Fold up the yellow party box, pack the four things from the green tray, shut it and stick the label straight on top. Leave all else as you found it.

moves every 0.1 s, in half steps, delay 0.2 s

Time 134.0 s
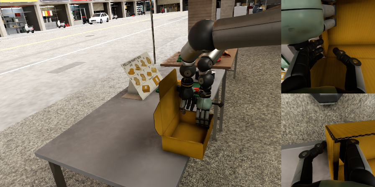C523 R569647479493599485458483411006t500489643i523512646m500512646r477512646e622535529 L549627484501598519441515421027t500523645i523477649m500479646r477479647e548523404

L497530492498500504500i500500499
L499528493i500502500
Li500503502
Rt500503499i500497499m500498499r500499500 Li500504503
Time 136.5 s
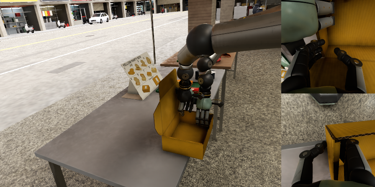C523 R569647479493599485458483411005t500490644i523512646m500512646r477512646e622535529 L547628484504597523442521421033t500526645i523483648m500476646r477476647e546526400

R498498499503500499500t500501500i500499500m500499500r500499500 L503468481497500501500i500494500
R496496498505500498500t500499500i500501500m500501500r500501500 L496452464496496500500m500501500
R497494496507500499500 L482466434493494501500i500499500e475468458
R499492497506500501500t500499500i500501500m500501500r500501500 L470490410490492502500e472480449
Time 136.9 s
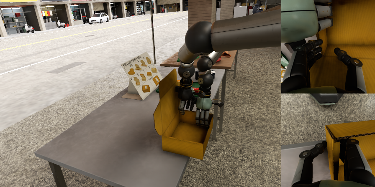C523 R569647479494599486458484411006t500489644i523513646m500513646r477513646e622535529 L548624481503598521442519421033t500526645i523476647m500475647r477476647e545524399

R502492496505500498500t500499500i500501500m500501500r500501500 L464500400488490501500e473486443
R502494496505500498500t500496500i500505500m500504500r500504500 L464500400487490500500
R500492496505500498500t500489500i500510500m500508500r500508500 L465498403488492501500
R502492496505500498500t500486500i500510500m500509500r500509500 L466500401488492501500
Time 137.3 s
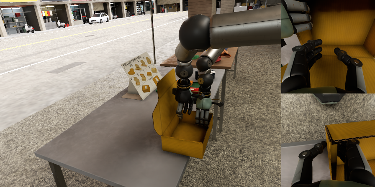C523 R569646480495599490458489410009t500487644i523514646m500514646r477514646e620534528 L541622463501599514447512416033t500526645i523476647m500476647r477476647e538518388

R502494496505500498500t500490500i500506500 L466500401488490501500
R496492500504500497500 L466502406488490501500e487492451
R483486507504500497500 L467506408488492501500e488490458
R471478512505500498500t500499500 L473518423488494501500
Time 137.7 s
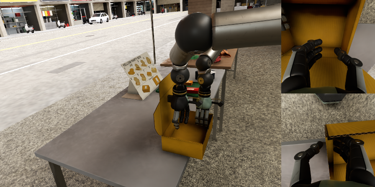C523 R569645479496600494457492410029t500476644i523523646m500523646r477523646e618533527 L533622442499600506453505412033t500526645i523476647m500476647r477476647e534516374

R468476513505500498500 L486536454493496501500
R468478513504500497500 L495550479
R468478515504500497500 L500556496
R468476515505500498500t500501500i500498500m500498500r500498500 L502548501t500497500i500503500m500503500r500503500
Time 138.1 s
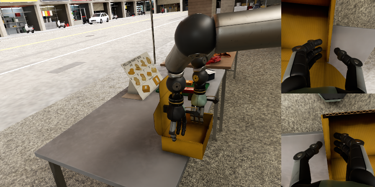C523 R563640482498600497457496410031t500475644i523523646m500524646r477524646e614531524 L527628428499600499457499410033t500526645i523476647m500476647r477476647e533516366

R468476513t500503500i500496500m500496500r500496500 L503524499t500495500i500506500m500505500r500506500
R474480511503500499500 L503504499t500495500m500505500
R487488507503500499500t500503500i500496500m500496500r500496500 Lt500495500i500506500m500505500r500506500
Rt500503500i500496500m500496500r500496500 Lt500495500i500506500m500505500r500506500
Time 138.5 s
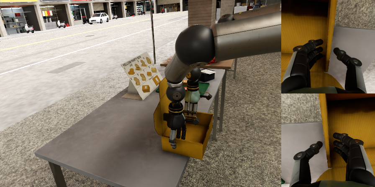C523 R555636485499600499457499410028t500476644i523521646m500522646r477521646e610528521 L527636428499600499457499410027t500523645i523479647m500479647r477479647e533522368

Rt500503500i500496500m500496500r500496500 Lt500495500i500506500m500505500r500506500
R503500499t500503500i500496500m500496500r500496500 Lt500495500i500506500m500505500r500506500
Rt500503500i500496500m500496500r500496500 Lt500495500i500506500m500506500r500506500
Rt500503500i500496500m500496500r500496500 Lt500495500i500506500m500506500r500506500
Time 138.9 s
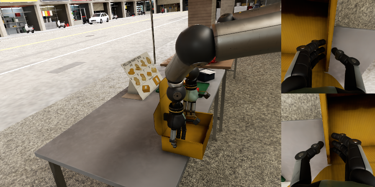C523 R554635486499600500457500410020t500479644i523517646m500517646r477517646e609527520 L527636428499600499457499410016t500518645i523485647m500484647r477485647e533522368

Rt500503500i500496500m500496500r500496500 Lt500495500i500506500m500506500r500506500
Rt500503500i500496500m500496500r500496500 Lt500499500i500501500m500506500r500501500
Rt500503501i500496500m500496500r500496500 Lt500498499i500502499m500501499r500502499
Rt500503501i500500501m500495500r500496500 Lt500493497i500504498m500503498r500505498
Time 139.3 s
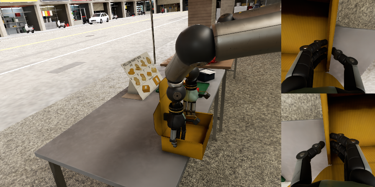C523 R554635486499600500457500410013t500482644i523513646m500513646r477513646e609527520 L527636428499600499457499410007t500515646i523490648m500490647r477490648e533522368

Rt500503501i500501500m500501500r500501500 Lt500488495i500508497m500505497r500508497
Rt500505500m500501500r500501500 Lt500484493i500510496m500508497r500510496
Rt500505500 Lm500508497
Rt500505500
Rt500504498i500496499m500496499r500497499
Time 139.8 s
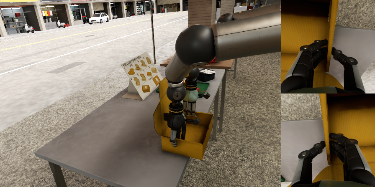C523 R554635486499600500457500410008t500486645i523513647m500512647r477512647e609527520 L527636428499600499457499410005t500514645i523491647m500491647r477491647e533523368

Rt500508496i500493498m500493498r500493498
Rt500513493i500490496m500490496r500490496
R503496499i500492497 L503496499
R503488499t500514494i500492497m500491497 L501488498
R500482500r500492497 L500482500
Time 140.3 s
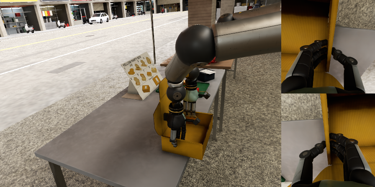C523 R554635486499600500457500410005t500488645i523511646m500511646r477511646e609527520 L527636428499600499457499410005t500513645i523491647m500491647r477491647e533523368

R496480503e496484498 L497480501
R494480503 L494480503
R490482506 L487482507
R487486507500502500500 L485486508
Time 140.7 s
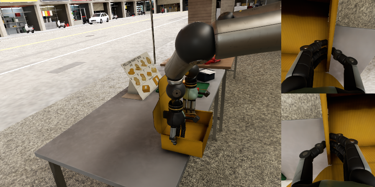C523 R554632486499600500457500410005t500488645i523511646m500511647r477511646e609525520 L527633429499600500457499410005t500513645i523491647m500491647r477491647e533521367

R485488508 L485488508
R487490507 L487490507
L494494503
hold
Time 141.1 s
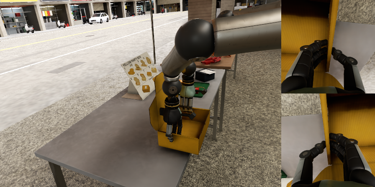C523 R550629488499600500457500410005t500488645i523511646m500511647r477511646e608523520 L523630430499600499457499410005t500513645i523491647m500491647r477491647e533519368

hold
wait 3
R504498500 L504498500
R506498501
hold
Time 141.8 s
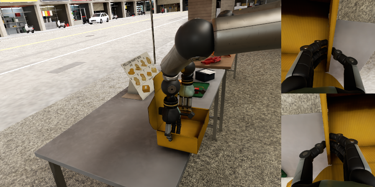C523 R550629488499600500456500410005t500488645i523511646m500511647r477511646e607523519 L523630431499600499456499410005t500513645i523491647m500491647r477491647e533519369

hold
hold
B501499500
B505494500
B512486500
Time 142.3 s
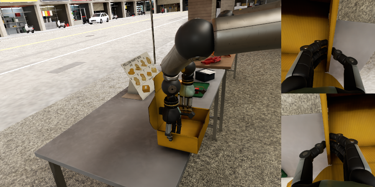C523 R550629488499600500456500410005t500488645i523511646m500511647r477511646e608523520 L523630431499600499456499410005t500513645i523491647m500491647r477491647e533519369

B520477500
B526469500
B532463499
B536458499
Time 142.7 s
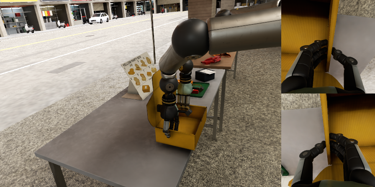C523 R548628497499600501456500410005t500488645i523511646m500511647r477511646e606523527 L521630439499600500456500410005t500513645i523491647m500491647r477491647e531519376

B540453500
B542451501
L503496499 B544450500
B544450499
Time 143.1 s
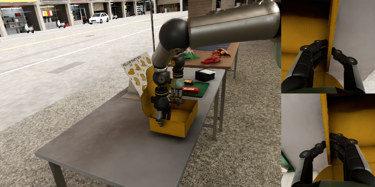C523 R542629521499600500456500410005t500488645i523511646m500511647r477511646e600523550 L514630464499600500456499410005t500513645i523491647m500491647r477491647e526519399

B542451499
B539454500
B536458500
B531464500
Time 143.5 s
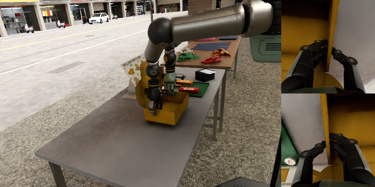C523 R535629550499600500456500410005t500488645i523511646m500511647r477511646e593523578 L507630493499600499456499410005t500513645i523491647m500491647r477491647e518519427

B525470500
B519478500
B513486500
B506494500
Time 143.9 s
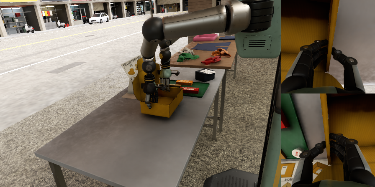C523 R530629569499600500456500410005t500488645i523511646m500511647r477511646e588523599 L502630512499600499456499410005t500513645i523491647m500491647r477491647e513519448

hold
hold
hold
hold
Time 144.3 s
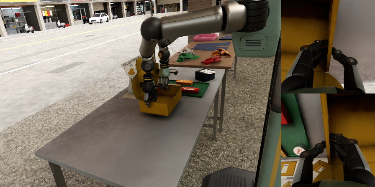C523 R529629572499600500456500410005t500488645i523511646m500511647r477511646e586523603 L501630515499600499456499410005t500513645i523491647m500491647r477491647e511519452

hold
R504510502 L502510501
R509520500i500493498m500491496 L504520500
R511526501 L506526501501502498500
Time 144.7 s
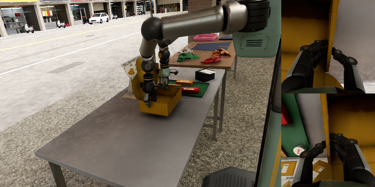C523 R529629572499600500456500410005t500488645i523511646m500511647r477511646e586523603 L501630515499600499456499410005t500513645i523491647m500491647r477491647e512519453

R509526500498500499500t500510495i500495498m500493497r500494498 L504524500t500489495i500506497m500505498r500507497
R504516500t500504498i500498499m500498499r500498499 L503514499t500496498i500502499m500502499r500502499
Rt500499500i500500499m500501500r500501500 L500504500t500501500i500499500m500499500r500499500
R504500500
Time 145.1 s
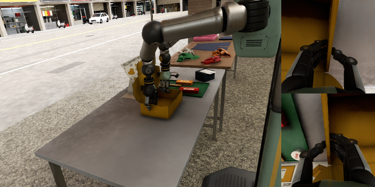C523 R530635572500600499456499410005t500488645i523511647m500511647r477511646e587526603 L502636515500600500455500410005t500513645i523491647m500491647r477491647e512523454

R504500500t500499500i500501500m500501500r500501500 L503498499t500501500i500499500m500499500r500499500
Rt500499500r500501500 Lt500501500
Rt500497500i500503500m500503500r500503500 L503498499t500503500i500497500m500497500r500497500
Rt500492500i500507500m500507500r500507500 Lt500507499i500492499m500493499r500492499
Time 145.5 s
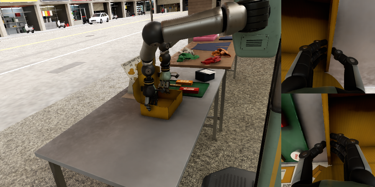C523 R530635572500600499456499410008t500487645i523513647m500513647r477512646e587527603 L502636515500600500456500410009t500515645i523489647m500489647r477489648e512523454

Rt500491500i500510500m500510500r500509500 Lt500509500i500490500m500490500r500489499
R501498498i500507500m500507500r500507500 Lt500506500i500492500m500492500r500492500
Ri500503500m500503500r500503500 Lt500503500i500495500r500495500
Rr500501500 Lr500499500
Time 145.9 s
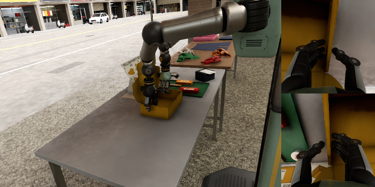C523 R530635572500600499456499410022t500480645i523520647m500520647r477519646e587527603 L502636515500600500456500410022t500521645i523482647m500482647r477481647e512523454

R501482498 L503482499
R501448498 L503448499
R512422504t500497500i500502500m500503500r500503500 L502416496
R533416515t500493500i500506500m500506500r500507500 L506402488e492442476
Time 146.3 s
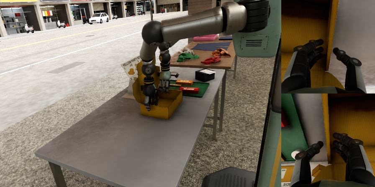C523 R530633572500600499456499410026t500477645i523522647m500521647r477521647e587526603 L502633515500600500455500410026t500523645i523479647m500479647r477479647e512523454

R556434527500498500500t500490500i500509500m500509500r500510500 L513398475e496440464
R580468541501496498500t500488500i500511500m500511500r500511500e559474551 L517400459e497440449
R594496549501496498500t500488500i500512500m500512500r500512500e572488553 L511410452503502499500t500503500i500497500m500497500r500497500e500448435
R598506551500496500500t500487500i500512500m500512500r500512500e579494552 L498424456509510500500
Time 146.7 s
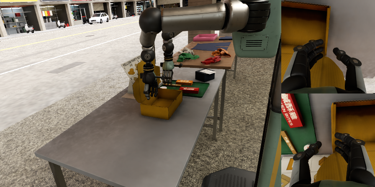C523 R539618576499600500457500410039t500471645i523528647m500528647r477528647e594517611 L503613511499600500455500411026t500523645i523479647m500479647r477479647e511511447

R599508549500496500500t500487500i500512500m500512500r500512500 L489444465512516502500
R597506548500496500500t500487500i500512500m500512500r500512500 L484464478514518503500t500504500i500496500m500496500r500496500
R595506547501496498500t500491500r500508500 L483480489514516503500t500503500i500498500m500497500r500498500
R585506544501496498500 L480488494512516504500t500505500i500495500m500495500r500495500
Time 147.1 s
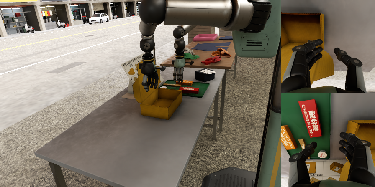C523 R560619587500600500460500408066t500457645i523541647m500541647r477542647e612515622 L502598503498600508448506415032t500525645i523476647m500476647r477476647e511501431

R564506533 L479492496512516504500t500502500i500498500m500498500r500498500
R531502514 L479494496513516505500t500505500i500495500m500496500r500495500
L479496496514516503500t500502500i500498500m500498500r500498500
L480496494514516503500t500505500i500495500m500495500r500495500
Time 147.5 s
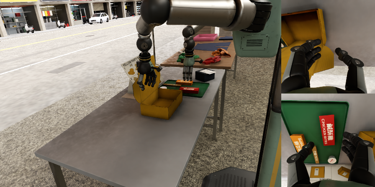C523 R576621595500600500462500408079t500451645i523548647m500548647r477547647e631516629 L498595503497598518438512423039t500529645i523472647m500472647r477472647e512501422

L480496494514516503500t500502500i500499500m500498500r500498500
L482494495513518505500t500505500i500496500m500495500r500495500
L484494496513516505500t500502500i500498500m500498500r500498500
L485494494514516503500t500505500i500495500m500495500r500495500
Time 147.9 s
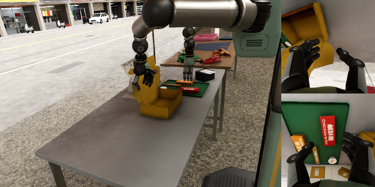C523 R575621595500600500462500408080t500451645i523548647m500548647r477548647e631516629 L493594502497596528428518433046t500533645i523469647m500469647r477469647e514503415

L483494493514516503500t500502500i500498500m500498500r500498500
L481494493513516505500t500505500i500495500m500495500r500495500
L482496491513516505500t500502500i500498500m500498500r500498500
L485496490514516503500t500505500i500495500m500495500r500495500
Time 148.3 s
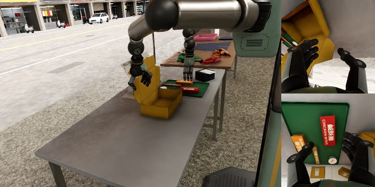C523 R576620595500600500462500408080t500451645i523548647m500548647r477548647e631516629 L489593502499592538420522444053t500536645i523465647m500465647r477465647e516505408

L484494492514516503500t500502500i500498500m500498500r500499500
L484494492513516505500t500505500i500495500m500495500r500496500
L485494490513516505500t500503500i500498500m500498500r500498500
L484496487514516503500t500506500i500495500m500495500r500495500
